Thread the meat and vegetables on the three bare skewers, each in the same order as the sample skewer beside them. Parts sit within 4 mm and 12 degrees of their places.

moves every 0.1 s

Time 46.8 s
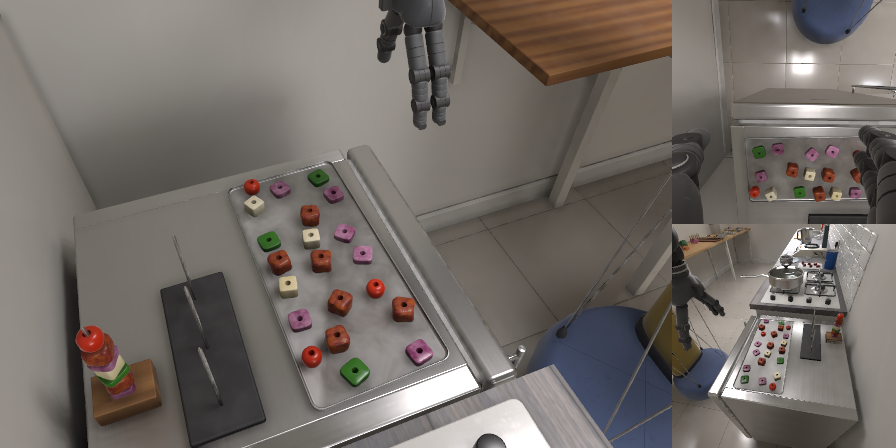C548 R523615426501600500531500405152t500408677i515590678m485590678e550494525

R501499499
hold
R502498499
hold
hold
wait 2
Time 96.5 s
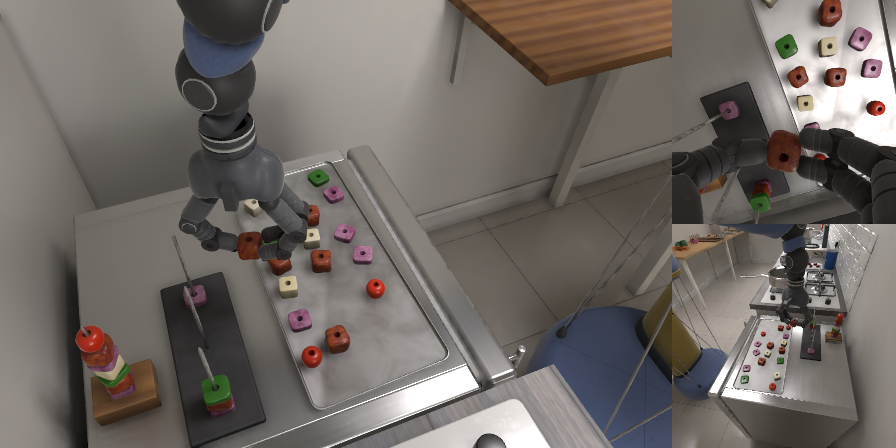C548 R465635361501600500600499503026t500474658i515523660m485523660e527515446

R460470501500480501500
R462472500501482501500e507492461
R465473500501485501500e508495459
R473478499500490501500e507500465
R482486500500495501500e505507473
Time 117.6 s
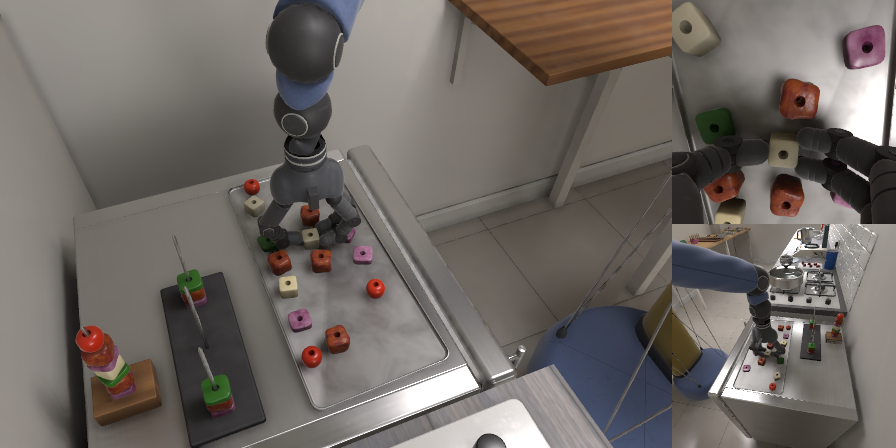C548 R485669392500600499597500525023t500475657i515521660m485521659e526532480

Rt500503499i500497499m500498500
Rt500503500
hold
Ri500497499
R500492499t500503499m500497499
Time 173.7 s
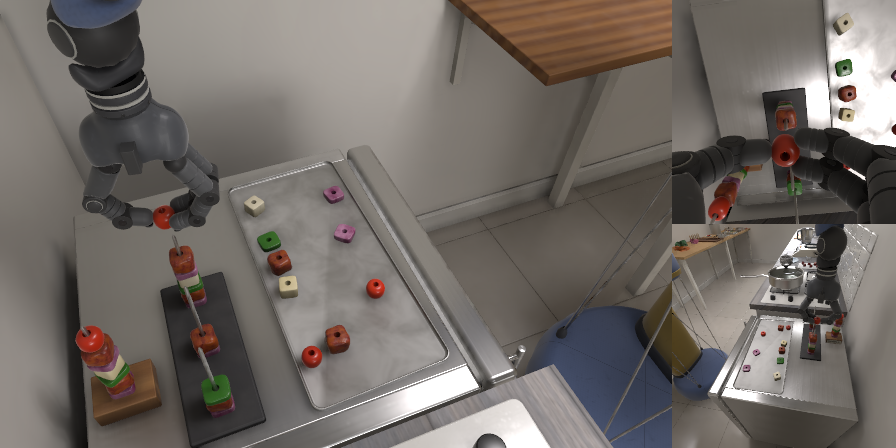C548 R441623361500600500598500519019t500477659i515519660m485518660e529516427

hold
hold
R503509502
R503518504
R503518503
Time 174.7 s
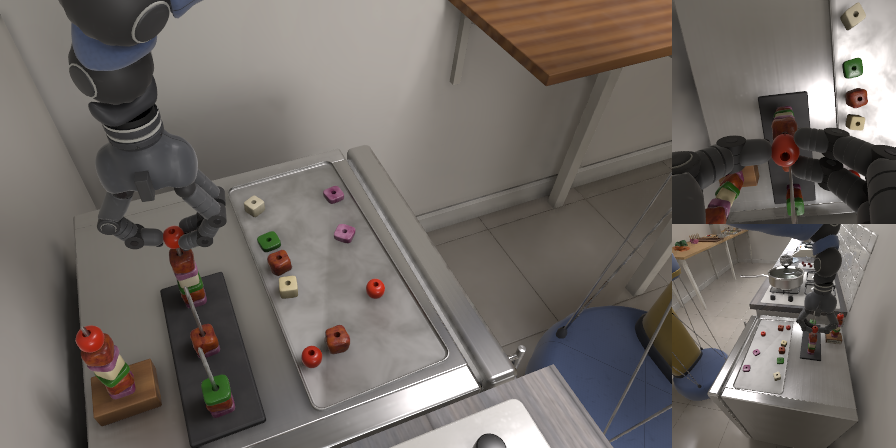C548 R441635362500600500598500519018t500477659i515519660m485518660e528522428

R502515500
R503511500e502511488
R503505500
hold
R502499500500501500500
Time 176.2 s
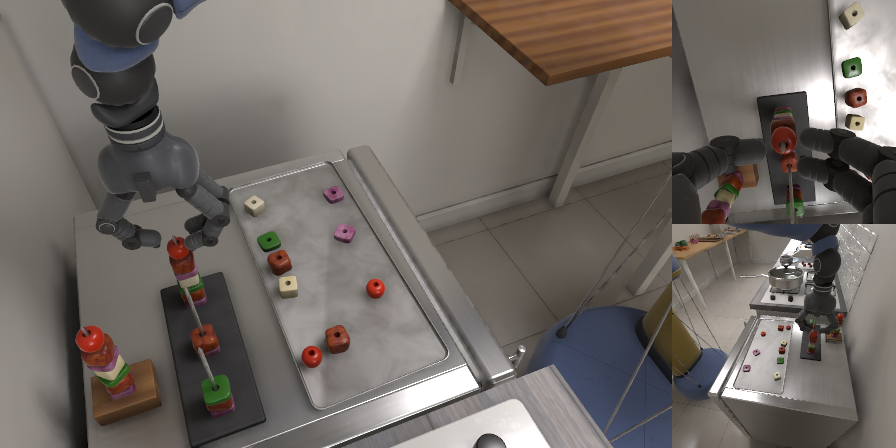C548 R442633363500600500598500518031t500471659i515525660m485525660e528521429

R512473513500499500500
R519488521500497500500
R524505526500494499500
R525520528500491499500
R526529528500490500500
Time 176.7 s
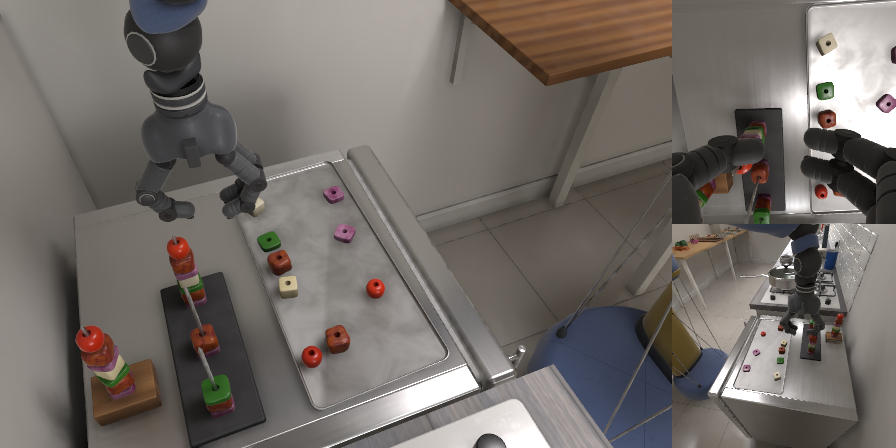C548 R453635376499600500596501529035t500470659i515528660m485528660e526515450

R526534527500490500500
R525534525500489499500e498512527
R523534524500489499500
R521532523500491500500
R517525519500494500500
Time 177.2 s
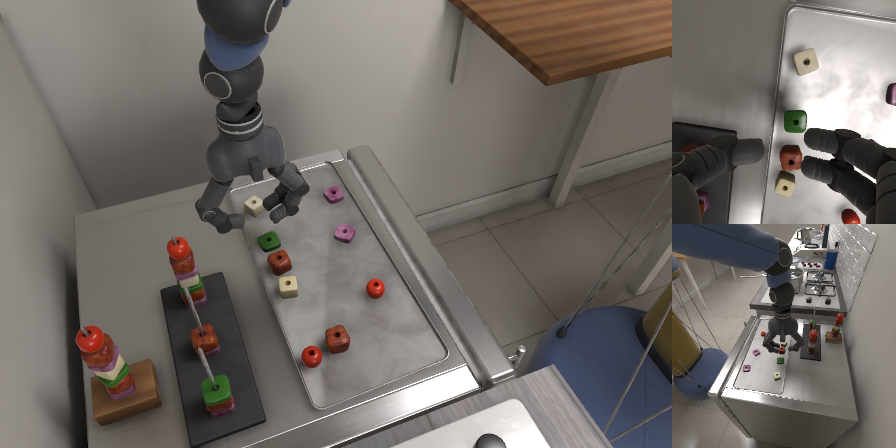C548 R465654389500600500589501546035t500470659i515528660m485528660e526520468

R512516512
R507506505
hold
R501499499
hold
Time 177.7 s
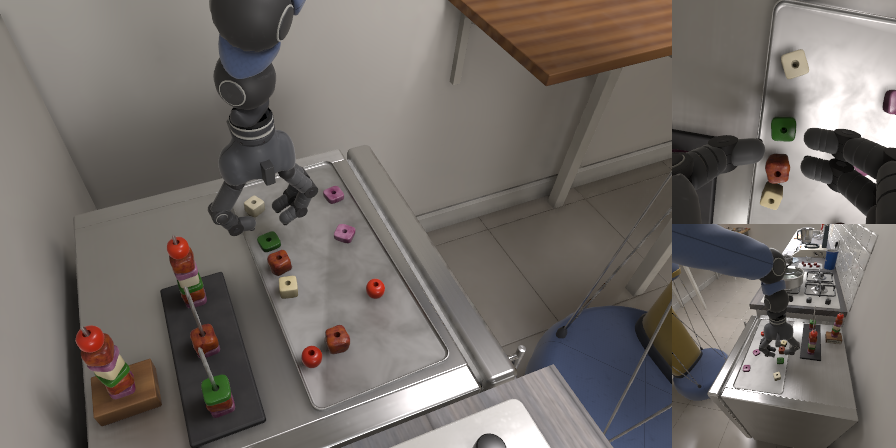C548 R467657392500600500588500547035t500470659i515528660m485528660e526522472

hold
R501498500
R501497500
R500497500
hold
hold
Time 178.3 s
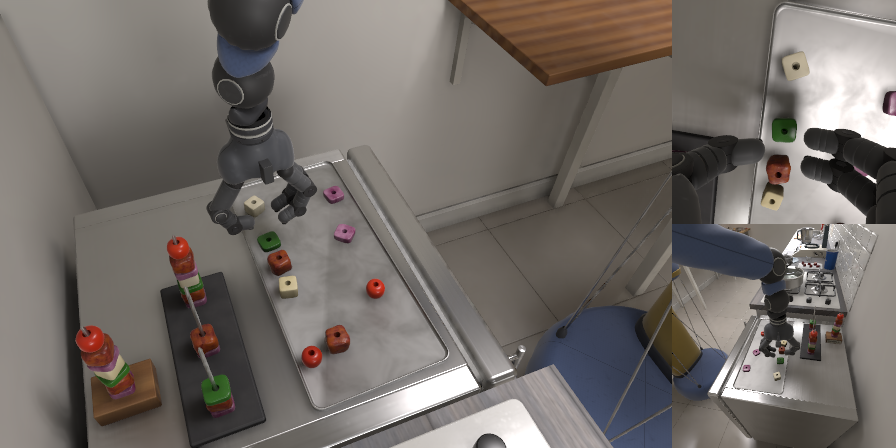C548 R467657392500600500588500547035t500470659i515528660m485528660e526522472

hold
R502511499
R502522499
R502525499
R501520499
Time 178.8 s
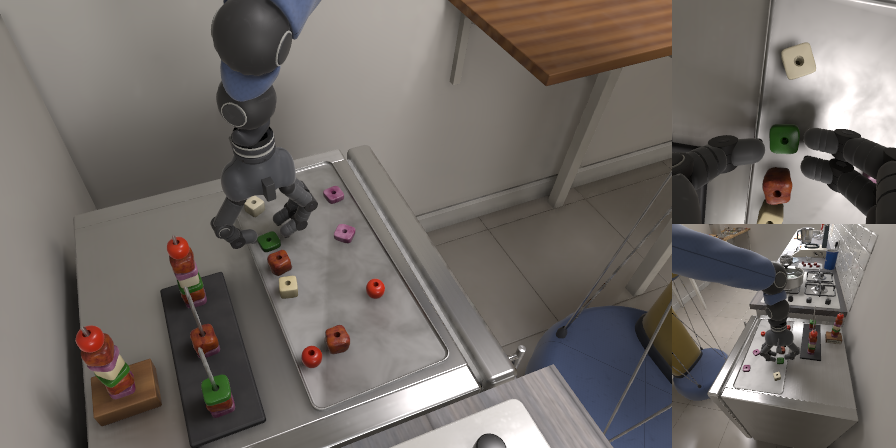C548 R467666392500600500588500547035t500470659i515528660m485528660e525527470

R502514500
R502508500
R501502499
R501500499
hold
hold
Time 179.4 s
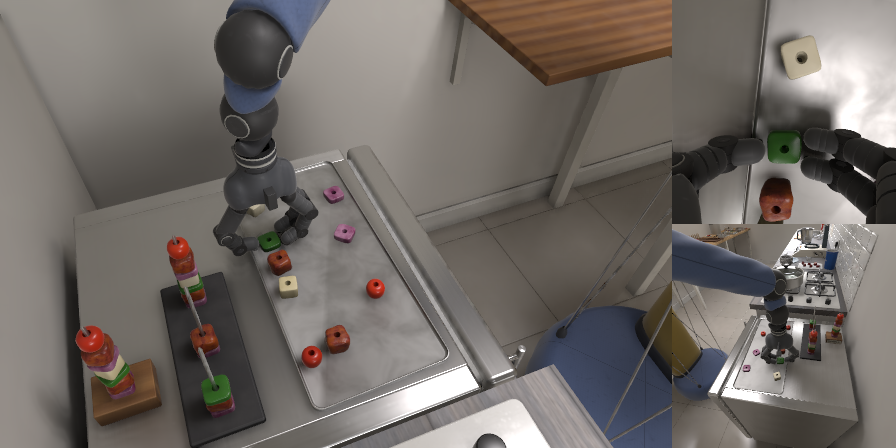C548 R467670392500600500588501547034t500471658i515528660m485528660e525531470

Rt500506500i500496500m500496500
Rt500507500i500495500m500495500
Rm500495500
Ri500495500m500495500
Rt500499499i500499499m500499499
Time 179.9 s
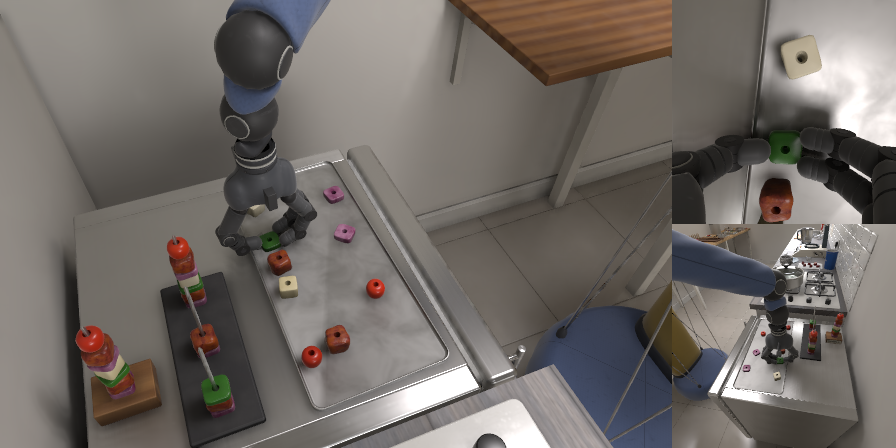C548 R467670392500600500588500547025t500476659i515524660m485524661e525531470

Rt500500498i500498498m500498498
Rt500502498m500498498
Ri500498500
Rt500503499
Rm500497499
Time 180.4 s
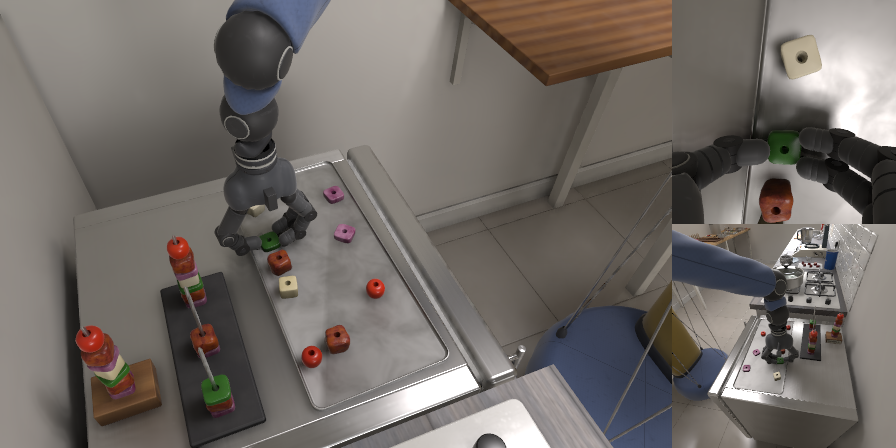C548 R467670392500600500588500547025t500475658i515523660m485523660e525531470

Rt500503499
R501496499i500497499
R501486499
R501474497e501485498
R498462489
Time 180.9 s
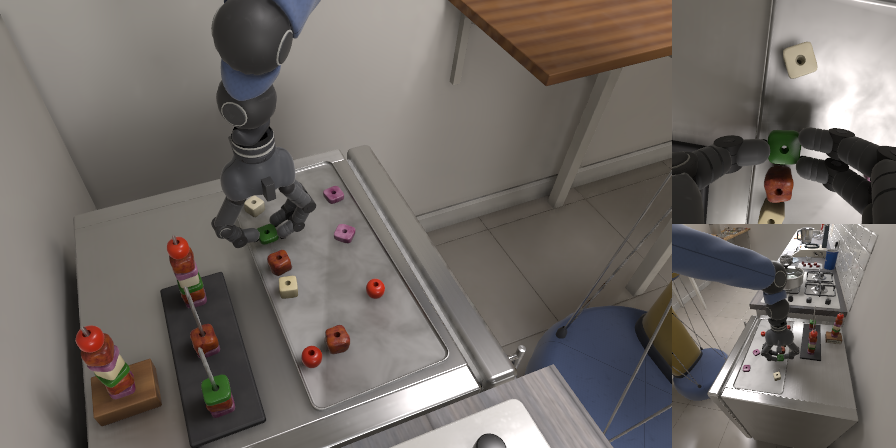C548 R467663391500600499588501547025t500475658i515523660m485523660e525527470

R496456480
R493456472
R491460468501501499500
R490463465501503500500
R489463464500504500500
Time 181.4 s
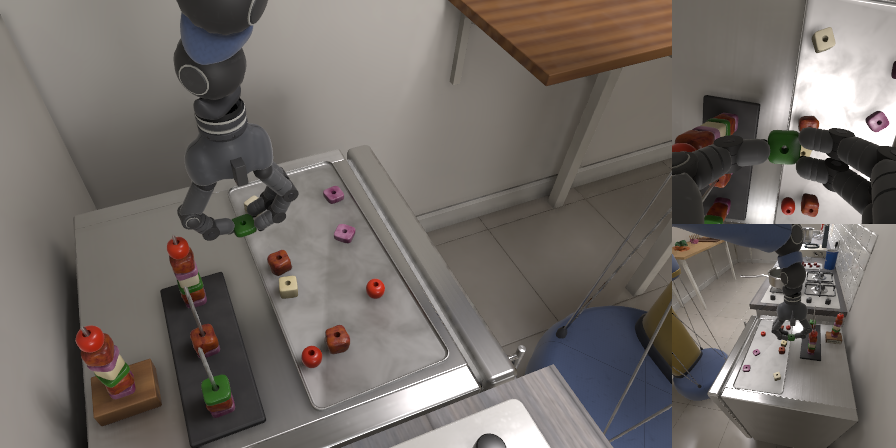C548 R461641374500600500589500545025t500475658i515523660m485523660e526516457

R490464464500504500500
R490463463500503500500
R489466461500503500500
R488469460500504501500
R489475459501504501500e512501440
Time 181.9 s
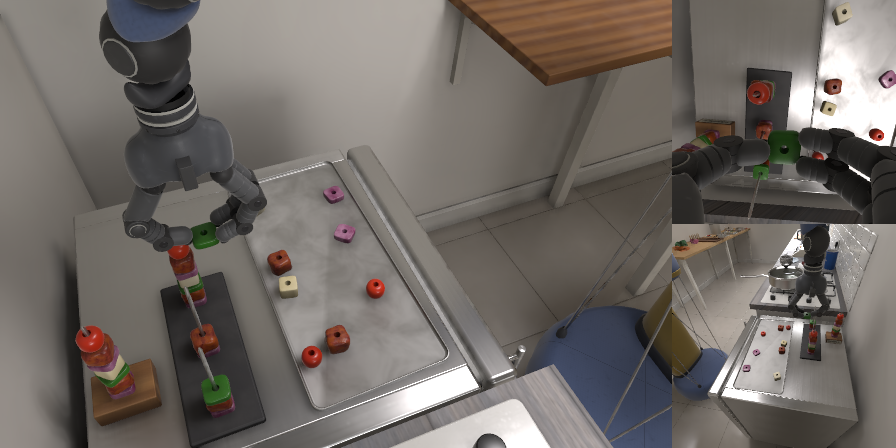C548 R454623353500600499592500538025t500475658i515523660m485523660e529511434

R489481460501503501500e515505436
R491488467
R494495478
R498498490
R501499498
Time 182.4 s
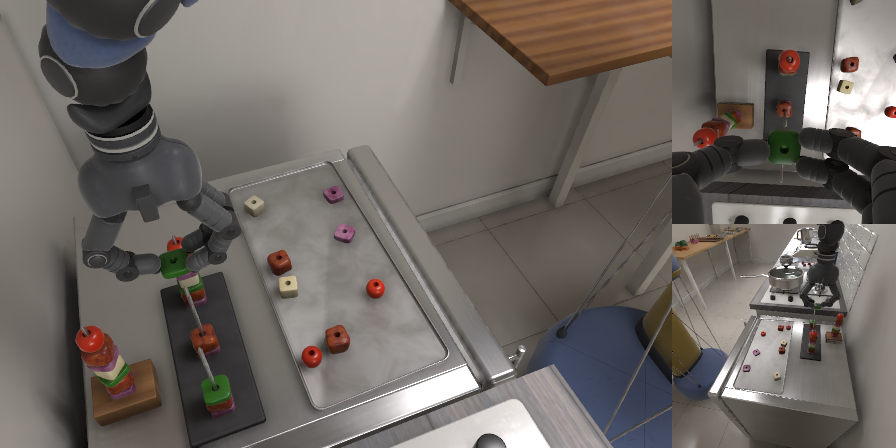C548 R449619340500600500593500537025t500475658i515523660m485523660e534513411

hold
hold
R502511501
R502523502
R502525503
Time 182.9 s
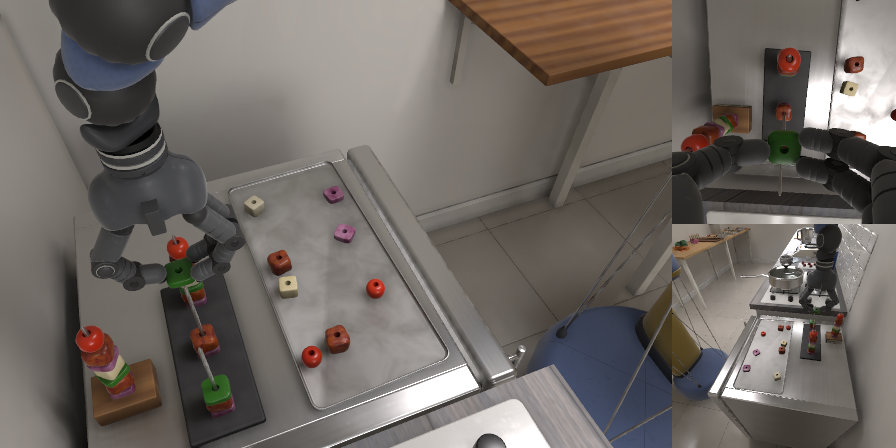C548 R449625341500600500593500537025t500475658i515523660m485523660e534516411

R502518501
R503514501
R502509500
R502507500
R502509500
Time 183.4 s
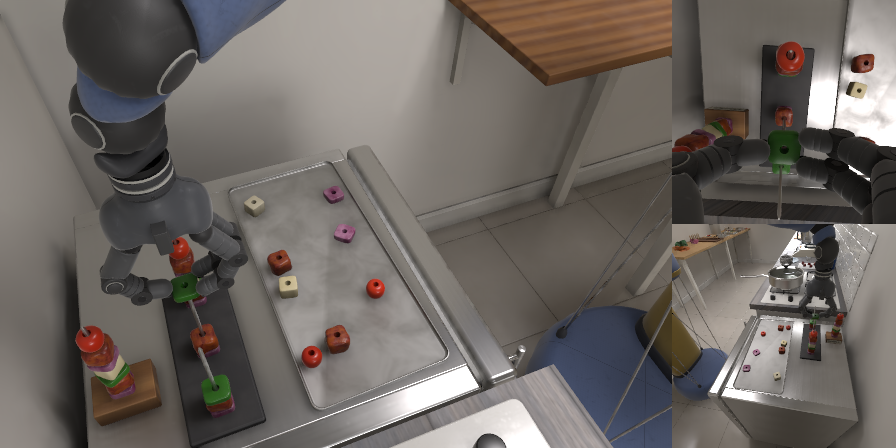C548 R449633341500600500593500537025t500475658i515523660m485523660e533521412

R502515500
R502521500i500497498m500498500
R502529500
R502535500
R502536499
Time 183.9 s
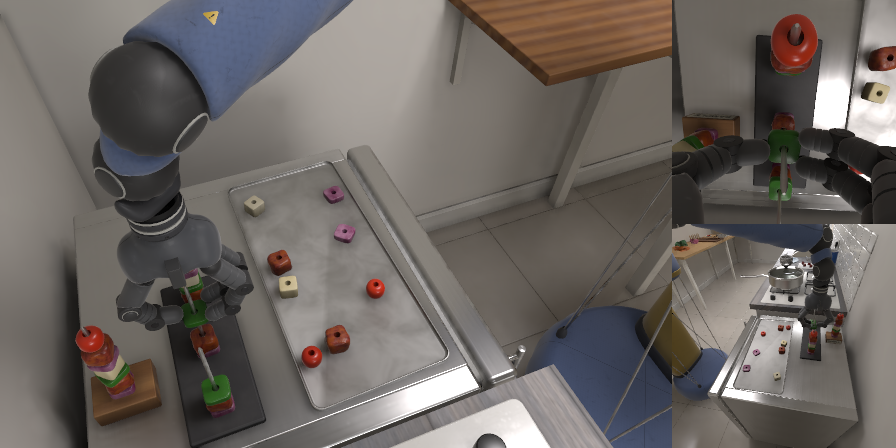C548 R449649341500600500593500537025t500475658i515523660m485522660e532530410

R502530499
R503521500
R502513500
R502504500499501500500
R502500500
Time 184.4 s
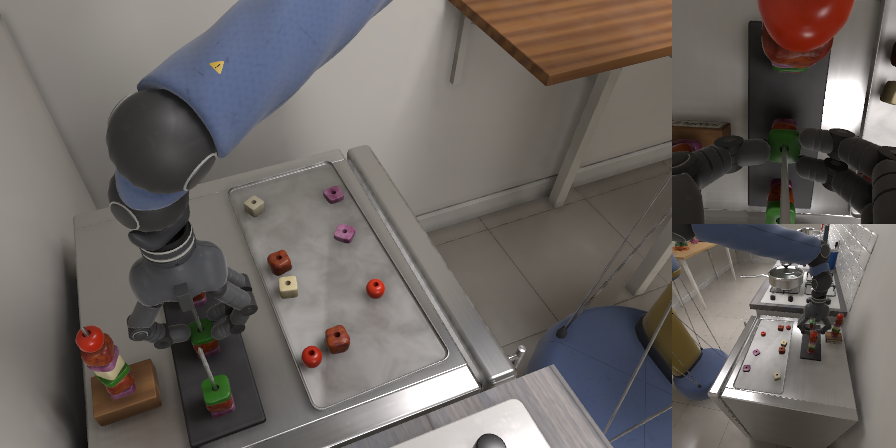C548 R449658341500600499593500536025t500475658i515523660m485523660e533538409

hold
hold
Ri500497499
R502500500t500501500i500499500m500499500
R502499500t500499500i500501500m500501500
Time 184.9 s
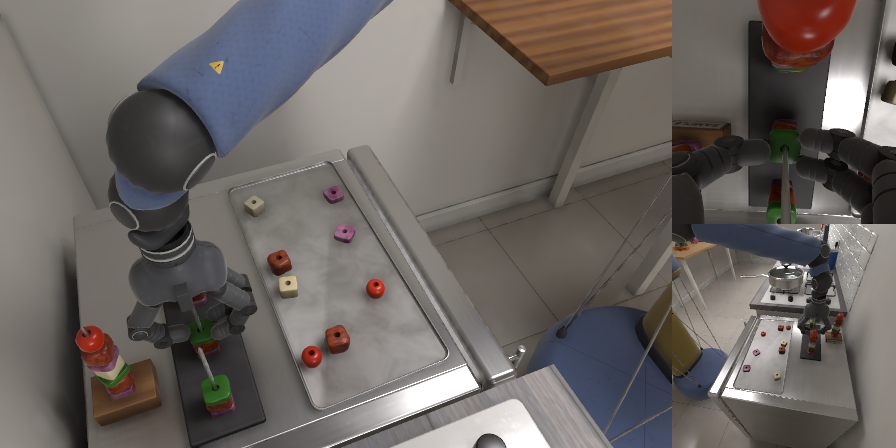C548 R449658341500600499593500536025t500476658i515523660m485523660e533538409

R503497501t500497500i500502500m500502500
R503490503t500496500i500504500m500504500
R503483507t500496500m500505500
R505483517
R508488528m500502500
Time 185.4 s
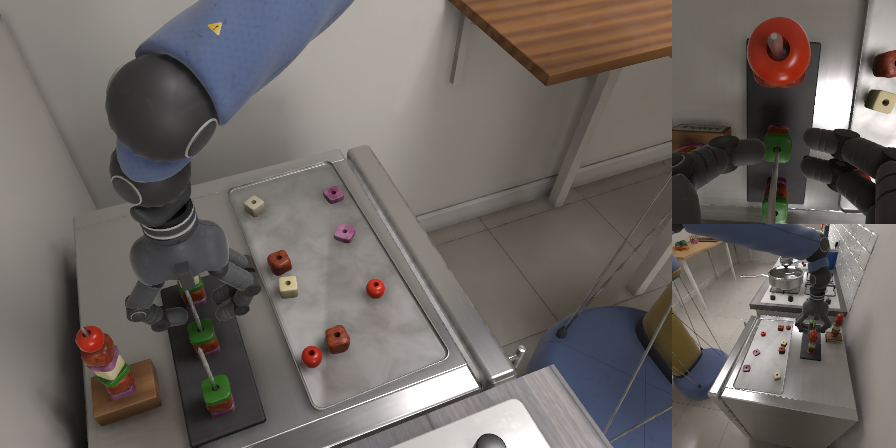C548 R450652347500600500593500536034t500471658i515527660m485528660e530533416

R516493533
R526496530
R536499525500502500500t500500501
R541502521501505499500e495494539
R539506519501510499500
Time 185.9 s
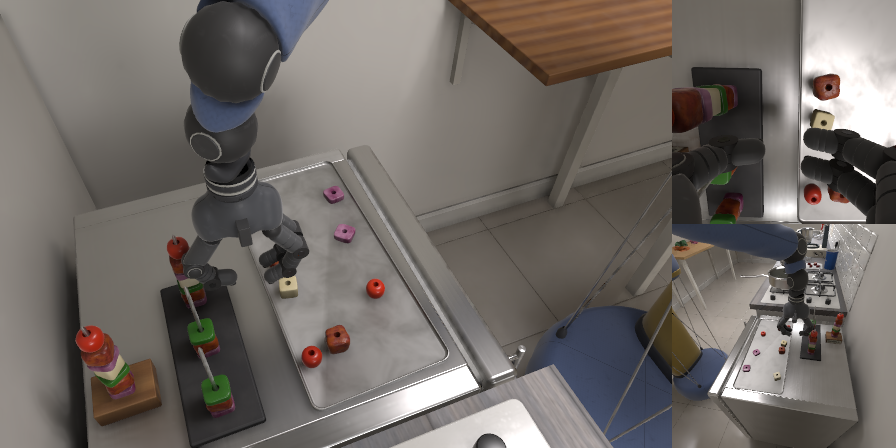C548 R467652361499600500595501530034t500471659i515527660m485528660e525525444

R535510518500514499500
R525511515500511499500
R517509511500506499500
R509504504500503499500
hold
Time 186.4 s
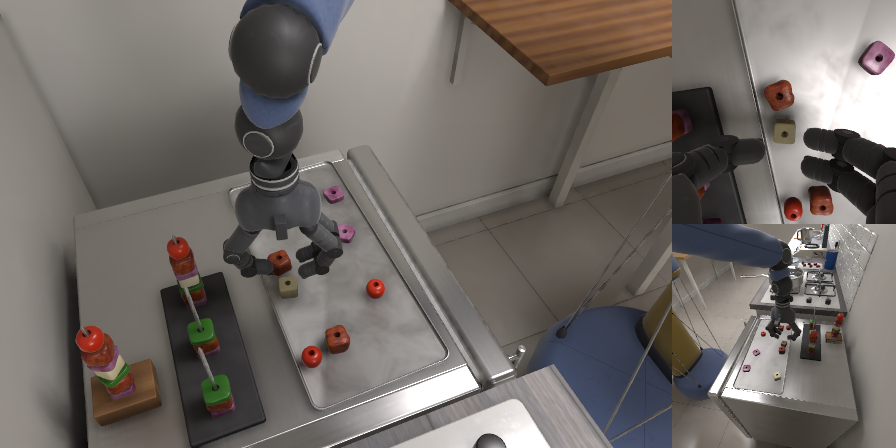C548 R477657367499600499599501516034t500471659i515527660m485528660e524528457

hold
hold
R501510500
R501521500
R501524500
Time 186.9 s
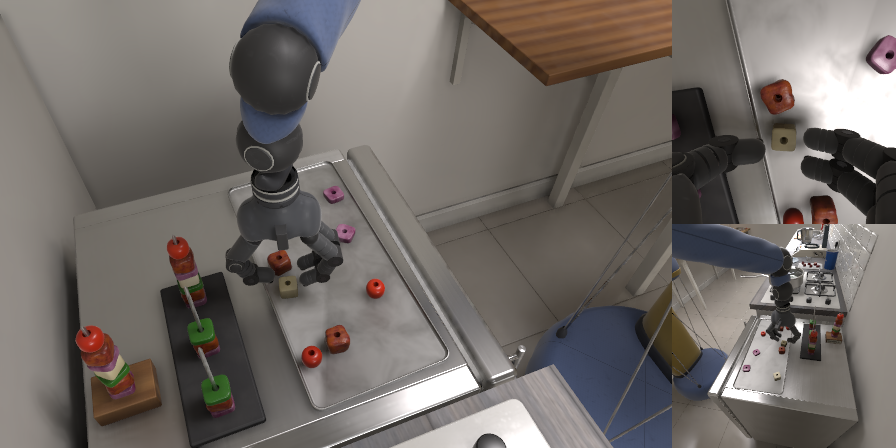C548 R477662367500600500599500516034t500471659i515527660m485528660e524531456

R500519500
R501513499
R502508500
R502503500
hold
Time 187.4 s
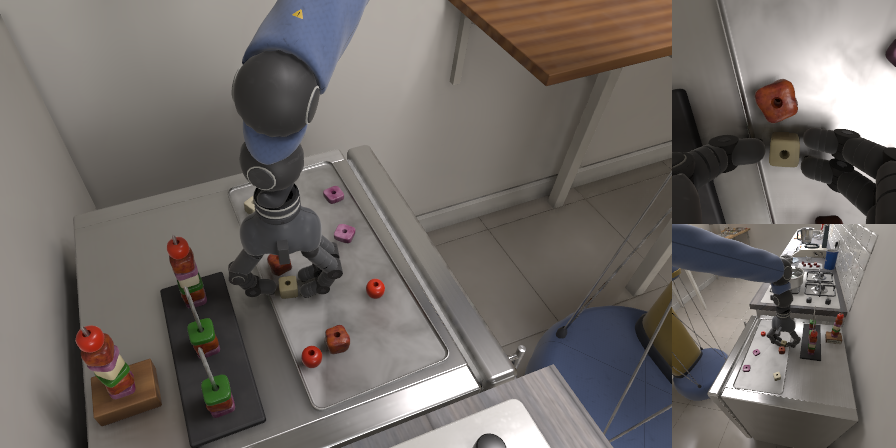C548 R477669367500600500599500516034t500471659i515527660m485528660e524536455

hold
Rt500505500i500496500m500495500
Ri500495500
Rt500505500i500495500m500495500
Rt500503500i500495500m500495500
Ri500495500m500495500
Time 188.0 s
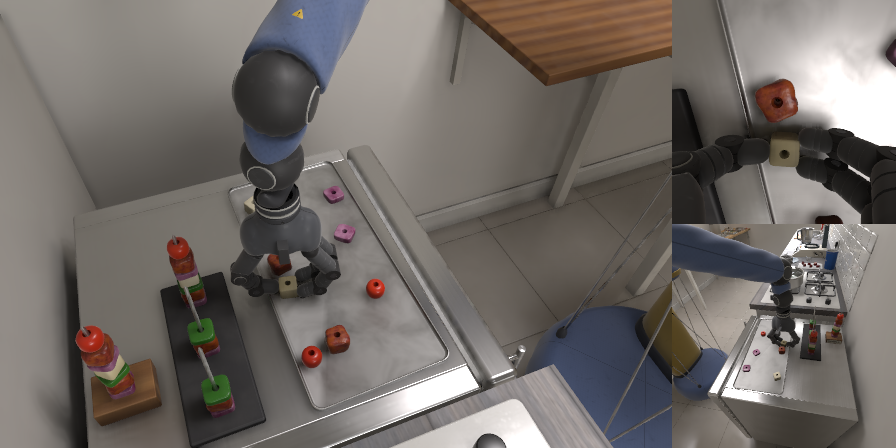C548 R477669367500600500599500516024t500476659i515522660m485522661e524536455

Rt500498499i500499500m500499499
Rt500500498i500499499m500499499
Rt500502497m500499498
Rt500503498
Rt500504499i500497499m500497499
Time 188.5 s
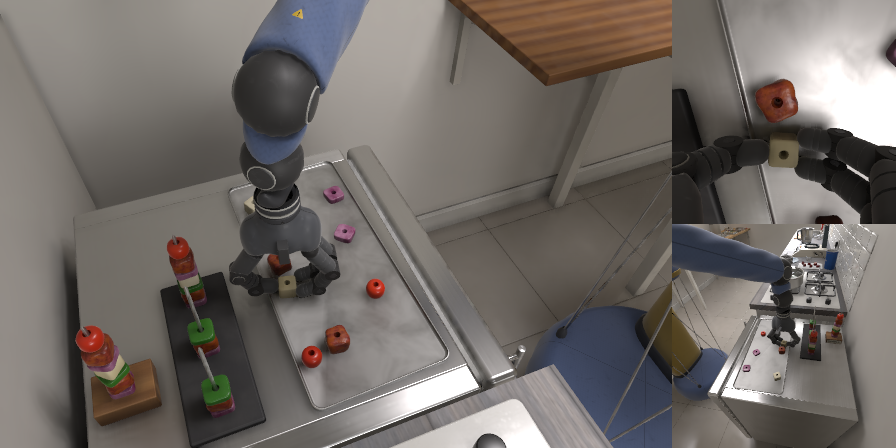C548 R477669367500600500599500516023t500475657i515521660m485521659e524536455

hold
Rt500503500
hold
R501496500i500497499m500497499
R501486500t500503499
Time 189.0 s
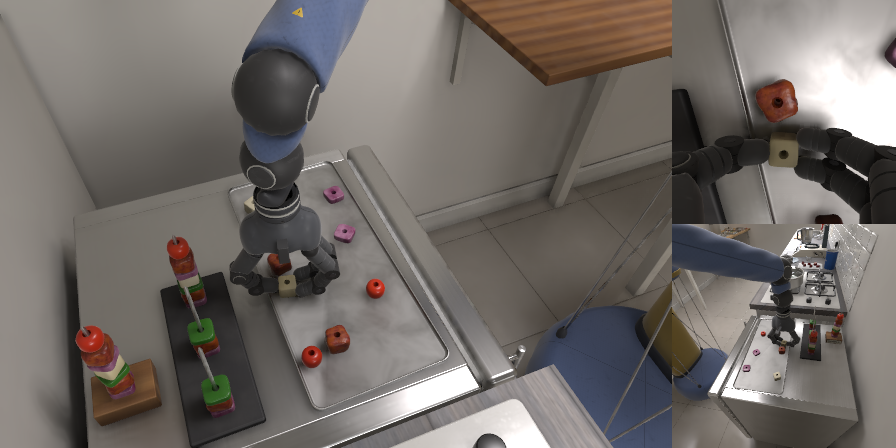C548 R477668368500600500599500516022t500476658i515521660m485521660e524536455

R501474499
R499463496500499500500e501481496
R495457491500498500500e502475491
R488456486501497500500
R483457481501495500500
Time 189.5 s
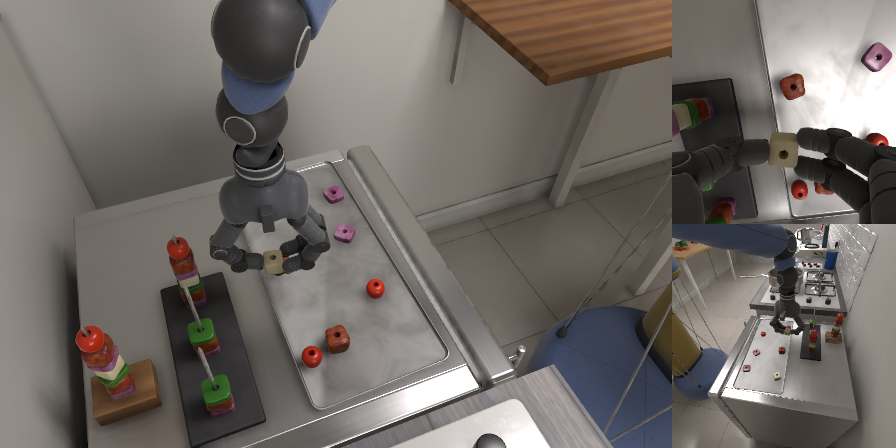C548 R472647363500600500598500520022t500476658i515521660m485521660e525524453

R479461475500494500500
R476465474500495500500
R474467471500495500500
R474467471501494500500
R475469472501495501500
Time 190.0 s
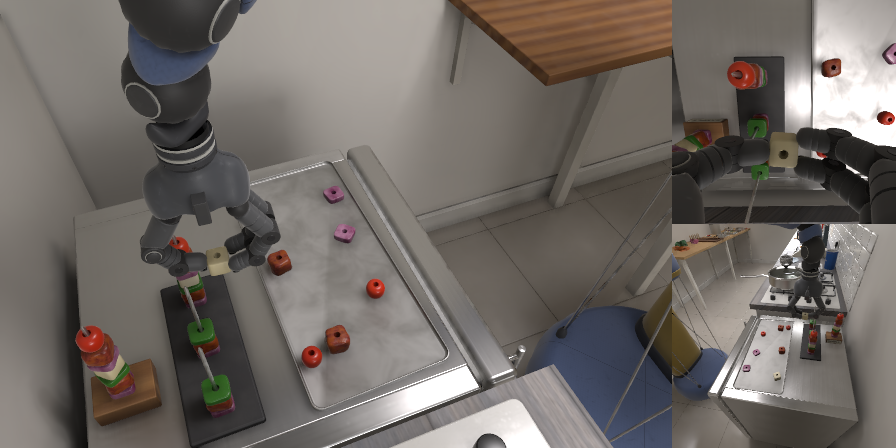C548 R457629348501600500595499531022t500476658i515521660m485521660e528516431

R477472474500496501500
R483478480
R489485486500499501500
R495492494
hold
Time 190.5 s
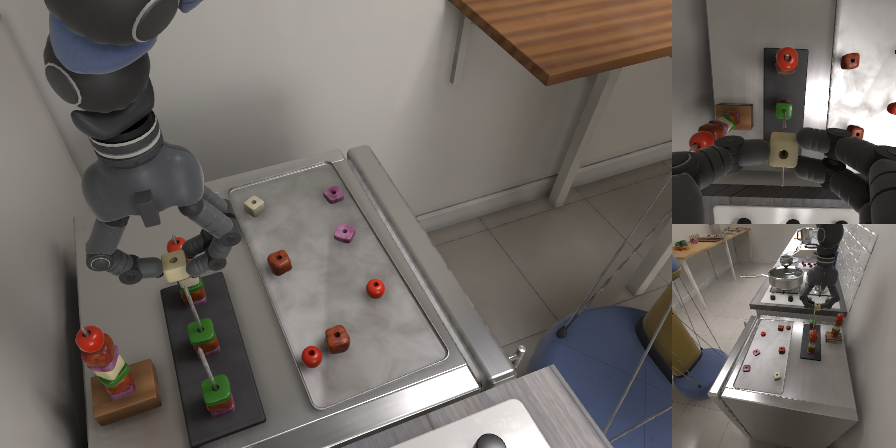C548 R449621340500600499594500534022t500476658i515521660m485521660e534516411

R502499501
hold
R502501500
R502511501
R502520503
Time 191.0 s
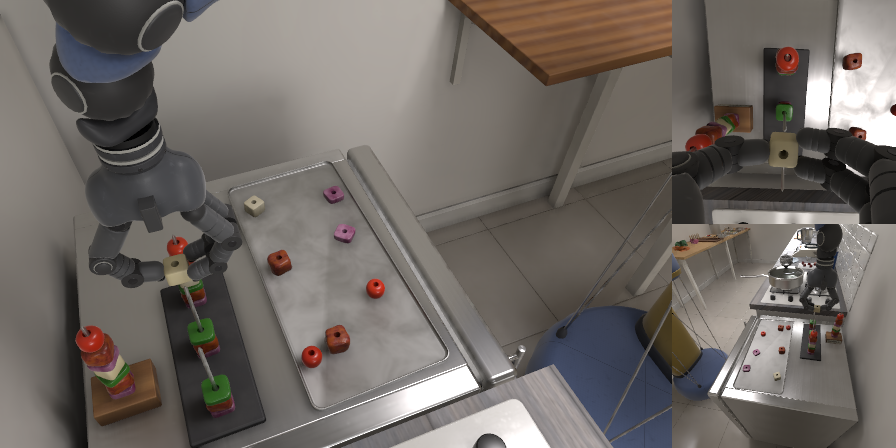C548 R450624341500600500594500534022t500476658i515521660m485521660e533517412

R502520503
R502515502
R503511501
R503509500
R502510499
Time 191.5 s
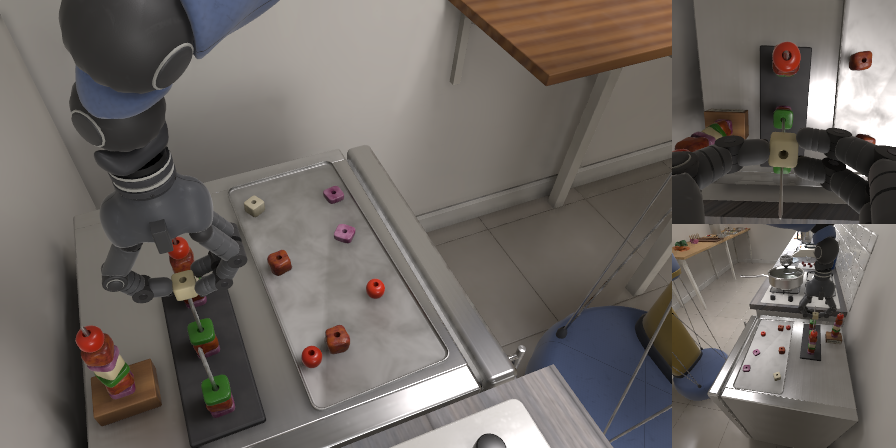C548 R450633342500600500594500534022t500476658i515521660m485521660e532522413

R502513499
R502523500
R502532500
R502537500
R502534500
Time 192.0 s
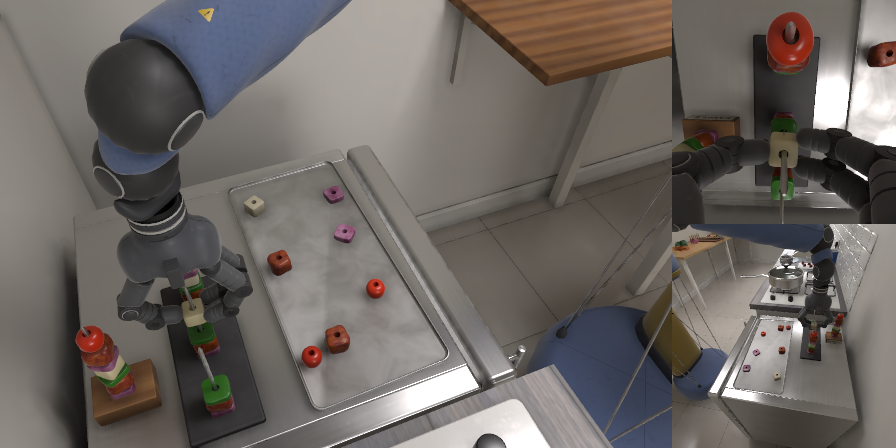C548 R449649341501600500594500534022t500476658i515521660m485521660e532532411

R503524500
R502514500
R502505500
hold
hold
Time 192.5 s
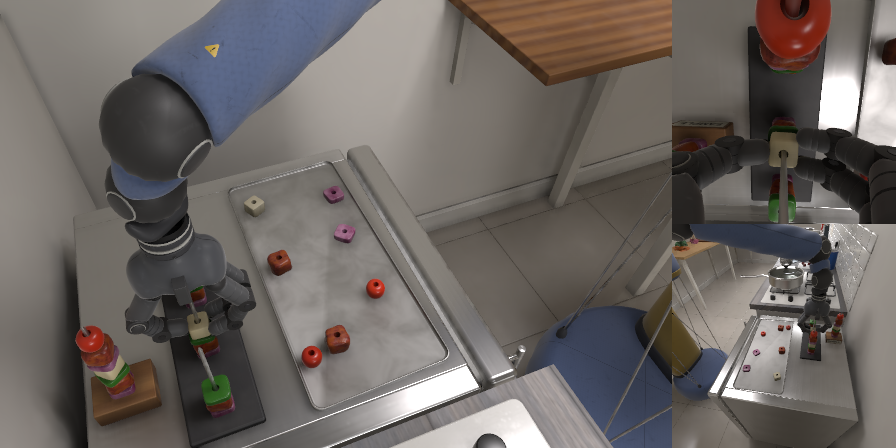C548 R449655341500600500594500534022t500476658i515521660m485521660e532537410

hold
hold
R503499500
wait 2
R503499500t500502500m500498500
R503500500t500501500i500499500m500499500
